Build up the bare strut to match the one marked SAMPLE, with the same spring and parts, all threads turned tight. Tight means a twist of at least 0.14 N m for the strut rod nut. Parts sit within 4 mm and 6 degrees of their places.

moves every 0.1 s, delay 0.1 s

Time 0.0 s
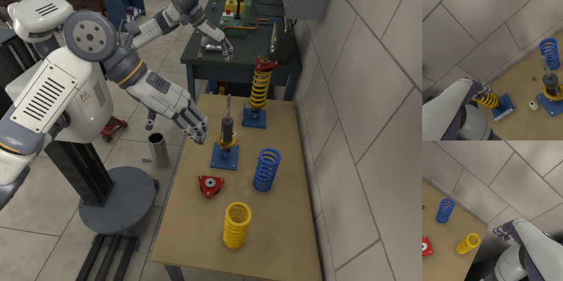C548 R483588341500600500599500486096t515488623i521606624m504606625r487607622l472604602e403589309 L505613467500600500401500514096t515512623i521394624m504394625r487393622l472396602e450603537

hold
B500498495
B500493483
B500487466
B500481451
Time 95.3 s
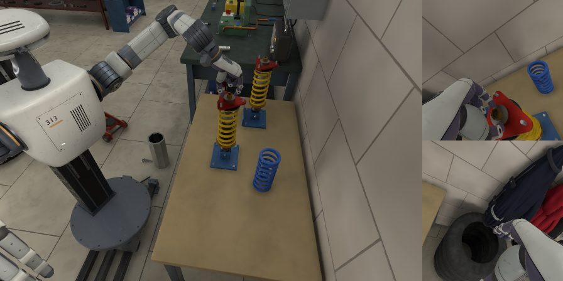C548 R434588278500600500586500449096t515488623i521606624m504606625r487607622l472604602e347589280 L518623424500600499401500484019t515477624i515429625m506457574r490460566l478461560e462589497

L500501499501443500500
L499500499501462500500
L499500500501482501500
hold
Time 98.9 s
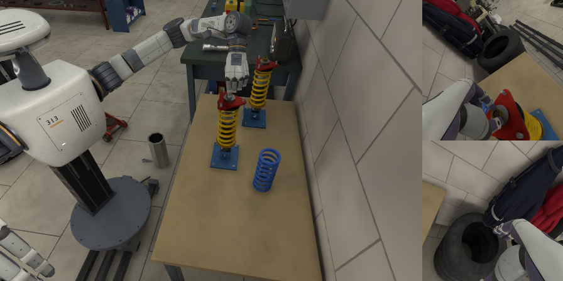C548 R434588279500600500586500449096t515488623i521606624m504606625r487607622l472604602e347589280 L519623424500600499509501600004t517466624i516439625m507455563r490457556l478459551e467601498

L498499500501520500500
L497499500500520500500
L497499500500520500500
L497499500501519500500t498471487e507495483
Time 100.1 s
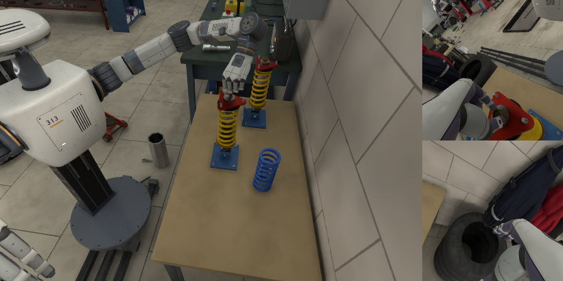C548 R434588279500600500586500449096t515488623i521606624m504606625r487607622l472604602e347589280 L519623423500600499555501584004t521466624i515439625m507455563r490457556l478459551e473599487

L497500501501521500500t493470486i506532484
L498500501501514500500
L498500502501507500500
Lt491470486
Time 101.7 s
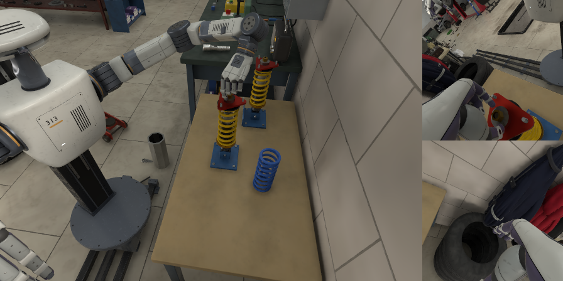C548 R434588278500600500586500449096t515488623i521606624m504606625r487607622l472604602e347589280 L518623423500600501549499587020t515478624i515429625m507456570r490459563l479461556e473599485

L499500501499450500500
L500500499498472499500t500499500r500500501l501500502
L501500499499490499500r500500501
Ll500500502
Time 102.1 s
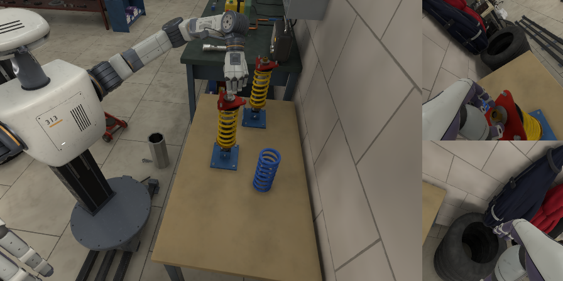C548 R434588279500600500586500449096t515488623i521606624m504606625r487607622l472604602e347589280 L518623424500600500497500600019t515477624i515429625m507456574r490460565l479461558e466601500

L500500500
hold
L499500500500501500500t500496500i500504500
L500500500500504500500
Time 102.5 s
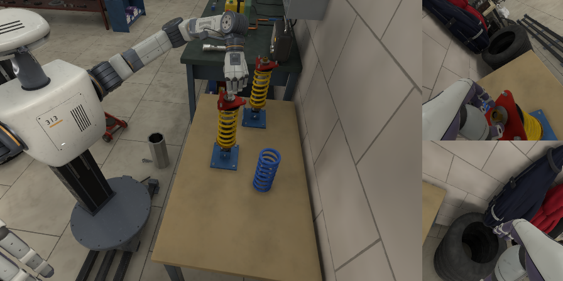C548 R434588279500600500586500449096t515488623i521606624m504606625r487607622l472604602e347589280 L518623423500600500496500600019t515476624i515429625m507456574r490460566l478461559e466602501

L501500500500507500500t500496500i500504500
L501500500500509500500t500497500i500504500
L500500500500511501500t500497500i500504500
L500500500500512500500t500497500i500504500
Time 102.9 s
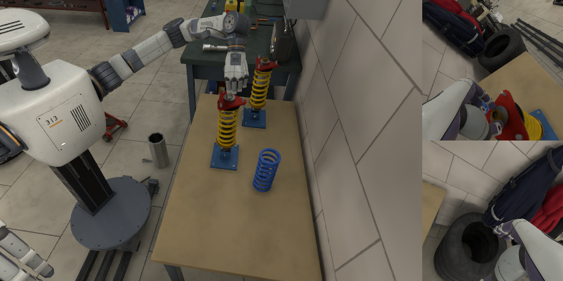C548 R434588279500600500586500449096t515488623i521606624m504606625r487607622l472604602e347589280 L518623423500600500506500600011t515471624i515435625m507456574r490460566l478461559e466601499

L500500500500511500500t500497500i500504500
L500501500500509500500t500497500i500505500e503496493
L500500500500508500500t500496499i501505499
L500500500500511500500t502484495i503516494m500500498r500500498l501499498
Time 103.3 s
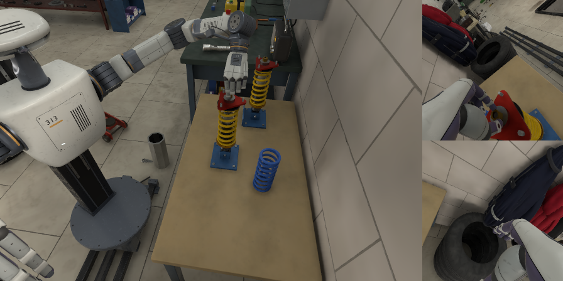C548 R434588278500600500586500449096t515488623i521606624m504606625r487607622l472604602e347589280 L518623423500600500519500598007t515469624i515438626m507456574r490460566l478461559e468601496

L500500500500515500500t503473489i505526488m500500497r500500497
L500500500500518500500t503470487i506529486m500500497r500500497l501500497
L500500500500519500500t502470487i506530486m500500497r500500497l500500498
L499499500501519500500m500500497r500500497l500500498
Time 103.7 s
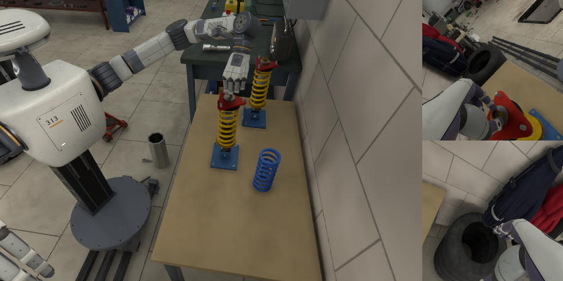C548 R434588278500600500586500449096t515488623i521606624m504606625r487607622l472604602e347589280 L519623423500600499538500592004t518467624i515440625m507456571r490460563l479461557e470600492

L499500500501518500500t500471487i506530485m500500497r500500497l501499498
L499500500500518500500t499471487m500500497r500500497l501499498e508496482
L499500501500518501500
L499499501500512500500t497471487m500500497r500499497l500500498
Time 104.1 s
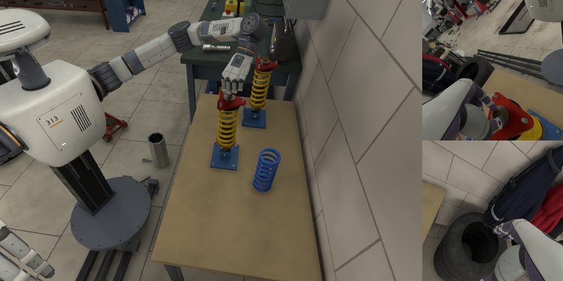C548 R434588278500600500586500449096t515488623i521606624m504606625r487607622l472604602e347589280 L519623423500600499559500581004t520467624i515439625m507456567r490460559l479460554e473600486

L499500501501506500500
Lt496471487m500500497l500499498
hold
Lt495471487m499499498r499499499l500499499
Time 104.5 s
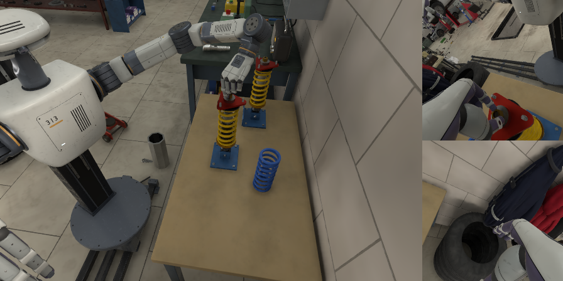C548 R434588278500600500586500449096t515488623i521606624m504606625r487607622l472604602e347589280 L519623423500600500565500576004t520467624i515439625m507456564r490459557l479459552e475599483

Lt497485495i503516494m500499500r500499500
L498499501500499500500t501500500i500501500m500500501r500500501l500501501
Lt500502500i500498500r500501501
L499500501500499500500t500504500i500496500
L500500501500499500500t499508500i500492500m500500502r500500502l500500502
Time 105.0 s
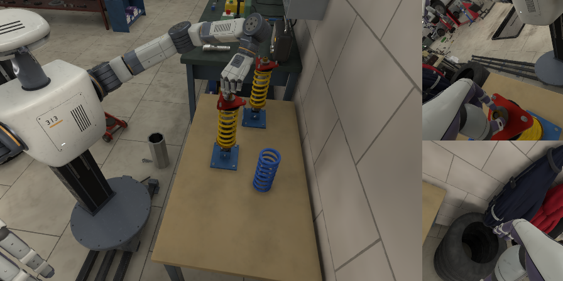C548 R434588279500600500586500449096t515488623i521606624m504606625r487607622l472604602e347589280 L518623423500600500564500576008t520469624i515437626m507456564r490459558l478459552e474599483

Lt497507500i500492499m500499504r500500502l501501504
L500500500500488500500t496505500i500496500m500501504r500499504l500501503
L500500500500470500500m499500506r500500504l500500503e488501528
L499500501500455500500t498500500m499500505r500500504l500500503
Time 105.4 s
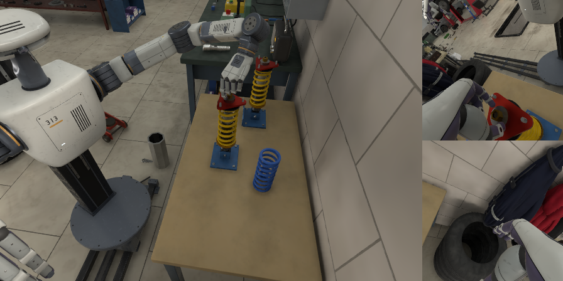C548 R434588278500600500586500449096t515488623i521606624m504606625r487607622l472604602e347589280 L518623423500600500557500582019t517477624i515429625m507456568r490459561l478460556e474599484

L499500501500449500500m500500502l500500502
L500500500499447500500m500500502r500500502l500500502e477506540
L500499499499447499500m500500502
L500499499499457499500r500501501
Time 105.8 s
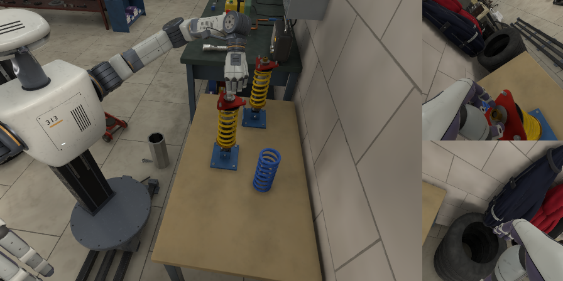C548 R434588279500600500586500449096t515488623i521606624m504606625r487607622l472604602e347589280 L518623424500600501494499600019t516476624i515429626m506456572r490459565l478460559e466601499

L499499500499476499500m500500502r500501501l501501501
hold
L501501500
hold
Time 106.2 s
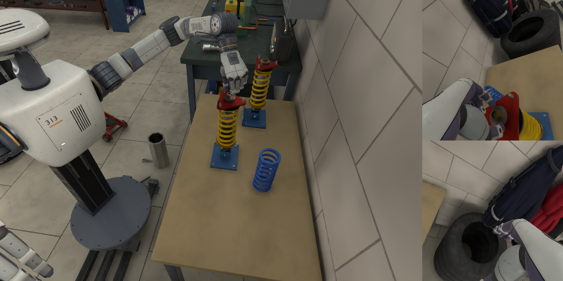C548 R434588279500600500586500449096t515488623i521606624m504606625r487607622l472604602e347589280 L518623424500600500465500594019t516476624i515429626m506456574r490460566l479461560e462602505

L500500500500500500500t499496501i499505500
L500500500500495500500
L500500500500491500500t500496500i500506500
L500500500500487500500t500494500i501506500
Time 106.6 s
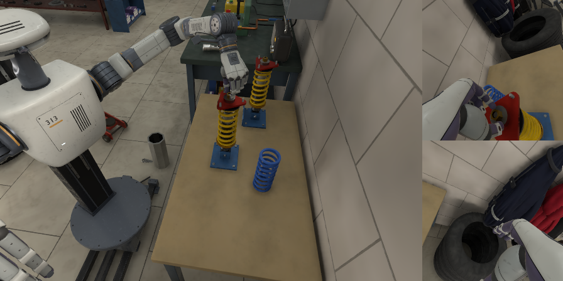C548 R434588278500600500586500449096t515488623i521606624m504606625r487607622l472604602e347589280 L518623424500600500461500592013t515473625i515434626m506456574r490460566l479461560e462602505

L500500500500485500500i501506500
L500500500500484500500t500495500
L500500500500485500500t500498499e496496503
L500500501500487500500t501487496i502514495m500500498r500500499l500500498
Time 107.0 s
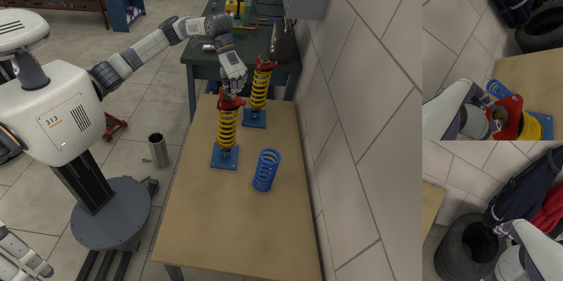C548 R434588278500600500586500449096t515488623i521606624m504606625r487607622l472604602e347589280 L518623423500600500444500583007t515469625i516437626m506456574r490460566l479461560e461602507

L500500501500490500500t503475490i504525489m500500497r500500497
L500500500500500500500t504468486i506532484m500500497l501500497
L500499500500510500500t504469486m500500497r500500497
L499499500500517500500m500500497r500500497l501499497
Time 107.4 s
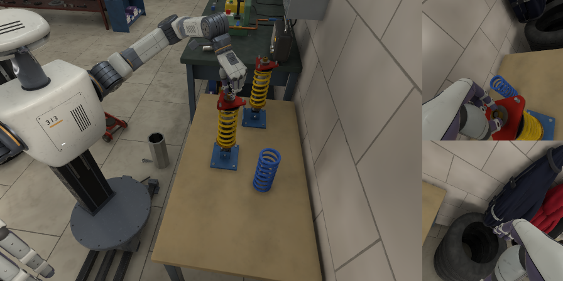C548 R434588278500600500586500449096t515488623i521606624m504606625r487607622l472604602e347589280 L519623424500600500438500579004t515467624i517439625m506456571r490460563l479461557e460601507

L500499500500519500500m500500497r500500497
L500499500500519500500m500500497r500500497l500500498
L499499500500519500500m500500497r500500497l500500498
L499499500500519500500
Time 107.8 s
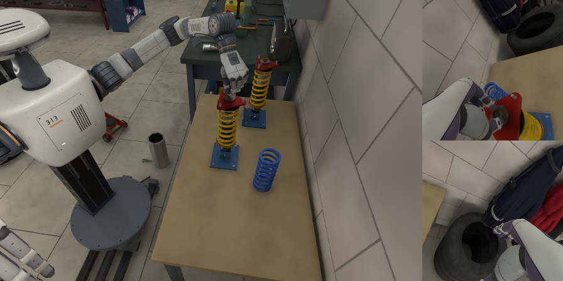C548 R434588279500600500586500449096t515488623i521606624m504606625r487607622l472604602e347589280 L519623424500600500459500591004t518467624i515439625m506456567r491460559l479461554e462602506

L498499499500518500500t499470487m500500497r499499498l500499498e504496493
L498499499500512500500
hold
Lt495470486m500499498r500499499l500499499
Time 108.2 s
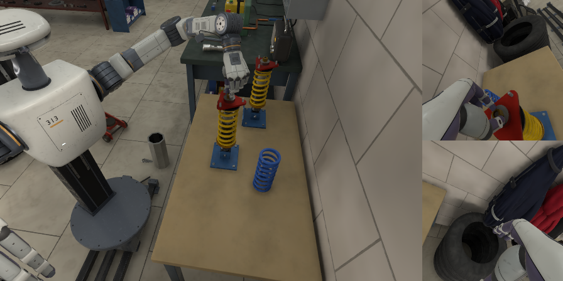C548 R434588279500600500586500449096t515488623i521606624m504606625r487607622l472604602e347589280 L519623424500600500477500597004t521466624i515439625m507456564r490460557l479460552e463601504

hold
hold
L497499500500503500500t494470486i506532484r500498499
L497499500500505500500
L497499499500507501500
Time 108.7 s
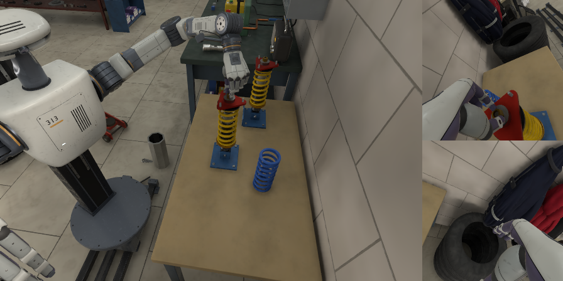C548 R434588279500600500586500449096t515488623i521606624m504606625r487607622l472604602e347589280 L519623424501600500478501597005t521466624i515439625m507455563r490458556l478459551e463601504

L497499499501508501500t492471487
L497499499501508500500
L497499500500506500500
hold
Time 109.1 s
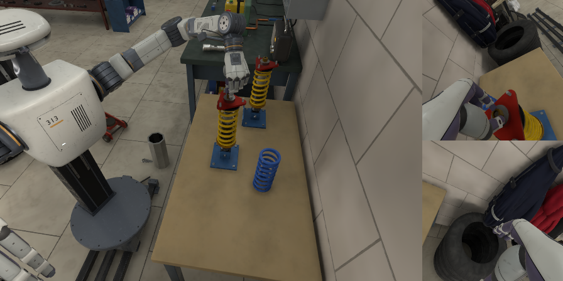C548 R434588279500600500586500449096t515488623i521606624m504606625r487607622l472604602e347589280 L519623424500600500486500599005t521466624i515439626m507455563r490457556l478459551e464601502

hold
Lt490471486i506533483
hold
hold
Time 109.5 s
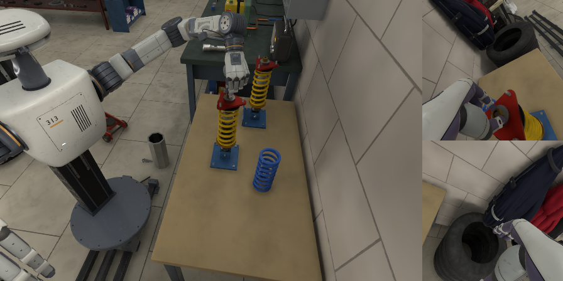C548 R434588278500600500586500449096t515488623i521606624m504606625r487607622l472604602e347589280 L519623424500600499488501599005t521466624i515439626m507455563r490457556l478459551e464601502

L498499500t495485495i503518494
Lt501500500i500501500
Lt501502500i500498500
Lt500504500i500496500
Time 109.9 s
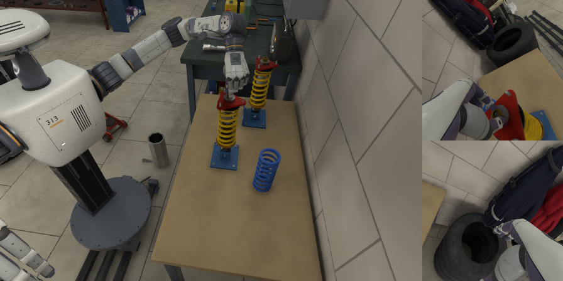C548 R434588279500600500586500449096t515488623i521606624m504606625r487607622l472604602e347589280 L519623424500600499489501599006t521467624i515438626m507455563r490457556l478459551e464601502

Lt498510500i500491499m500500502r500501502l500501501
Lt496521500i500478499m500502506r500503503l501503503
Lt496529500i500471499m500500506r500502506l501502505
Lt497530499i500469498m500500506r500501504
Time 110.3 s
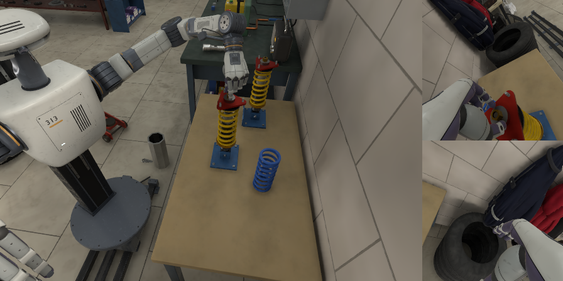C548 R434588279500600500586500449096t515488623i521606624m504606625r487607622l472604602e347589280 L518623424500600500489500599024t519479625i515425626m507455565r490459558l478460552e464601502

Lt498520499m500500505l500500502
Lt498513498m500501504r500500502l500500502
Lt499506499m500501503
Lr500500502l500500502
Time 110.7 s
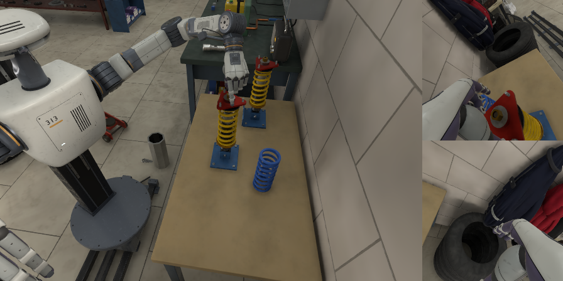C548 R434588278500600500586500449096t515488623i521606624m504606625r487607622l472604602e347589280 L518623424500600500489500599069t515510624i515395624m507456573r490460562l479461557e464601502

Lr500500502
Lr500500502l500500502
Lr500500502
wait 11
L499494500
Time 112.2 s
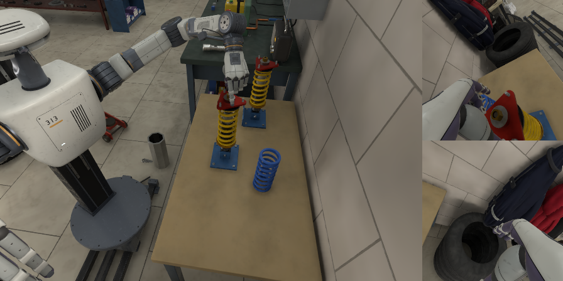C548 R434588279500600500586500449096t515488623i521606624m504606625r487607622l472604602e347589280 L518623424500600500489500599072t515512623i515394624m507457574r490460566l478461560e464601502

L498485500
L493474500500497500500
L485466502500493500500
L474462504501490500500e489488508
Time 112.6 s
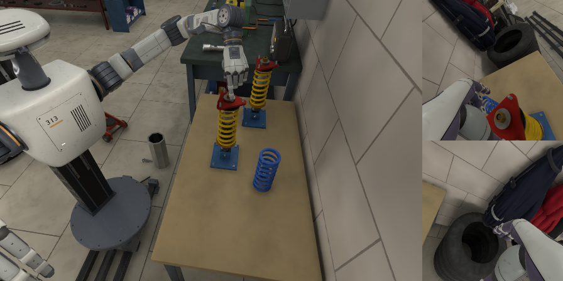C548 R434588278500600500586500449096t515488623i521606624m504606625r487607622l472604602e347589280 L517616424500600500487500599072t515512623i515394624m507457574r490460566l478461560e464600501

L467461505500489500500e486489512
L463465506500489500500e486491512
L464469506500489500500e487493511
L469475505500490500500
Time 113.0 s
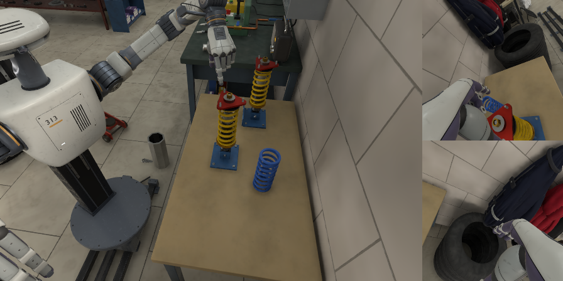C548 R434588279500600500586500449096t515488623i521606624m504606625r487607622l472604602e347589280 L505602426500600500473500596072t515512623i515394624m507457574r490460566l478461560e460596505

L477481503500492500500
L485488502
hold
hold
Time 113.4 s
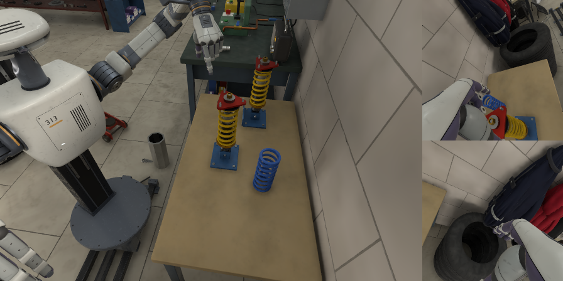C548 R434588279500600500586500449096t515488623i521606624m504606625r487607622l472604602e347589280 L496595427501600500464501593072t515512623i515394624m507457574r490460566l478461560e456594508

hold
hold
hold
hold
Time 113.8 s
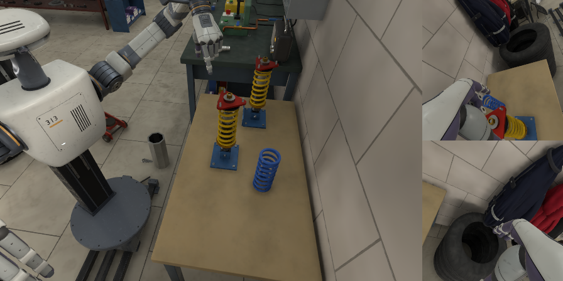C548 R434588279500600500586500449096t515488623i521606624m504606625r487607622l472604602e347589280 L496595427501600500464500593072t515512623i515394624m507457574r490460566l478461560e456594508

hold
hold
hold
hold
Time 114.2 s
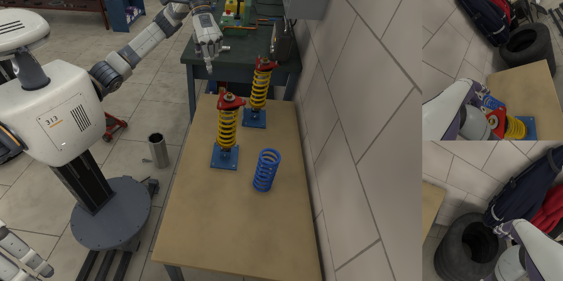C548 R434588279500600500586500449096t515488623i521606624m504606625r487607622l472604602e347589280 L496595427500600500464500593072t515512623i515394624m507457574r490460566l478461560e456594508

hold
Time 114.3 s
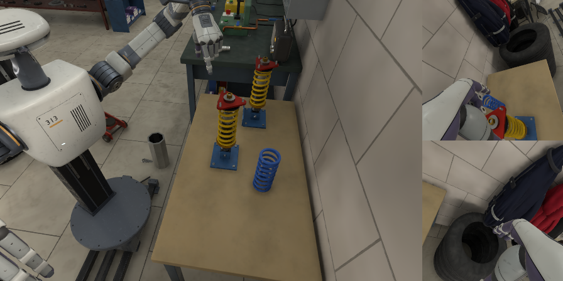C548 R434588279500600500586500449096t515488623i521606624m504606625r487607622l472604602e347589280 L496595427500600500464500593072t515512623i515394624m507457574r490460566l478461560e456594508

hold
hold
hold
hold
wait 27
done
